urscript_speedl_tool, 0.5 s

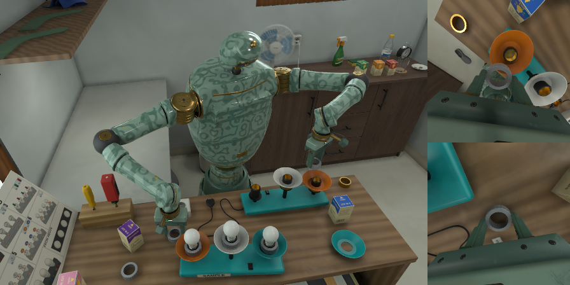R -176 926 655, 0 100 1, -100 0 4, 53. L 380 782 877, -1 100 0, -78 -1 -62, 53. Base. Camera 949, -2 61 79, 100 3 0

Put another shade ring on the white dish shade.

speedl(in_tool([0.000, 0.000, 0.000, 0.00, 0.00, 0.00]), a=5) # right
rq_move(143) # right
speedl(in_tool([0.080, 0.042, 0.063, 0.00, 0.00, 0.00]), a=5) # left
rq_move(142) # left
set_base([0.000, 0.000, 0.000])
